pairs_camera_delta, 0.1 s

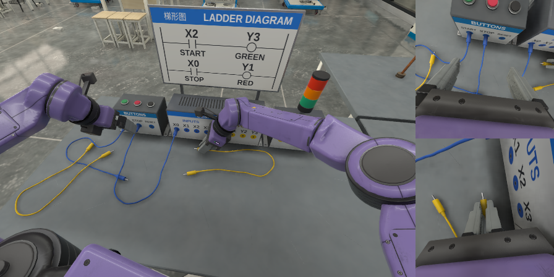R -16 33 673, -48 52 71, 15 -74 65, 11. L -277 -36 564, 8 20 98, 99 12 -11, 94. Base. Head 20 48. Camera 1352, 0 -66 -75

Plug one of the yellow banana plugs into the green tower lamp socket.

R: position x=+17 y=-16 z=-33 rotation rx=+0.0 ry=+2.7 rz=+3.1 grip=-11 | L: position x=+0 y=+0 z=+0 | base forward=+0 left=+0 turn_left=+0.0
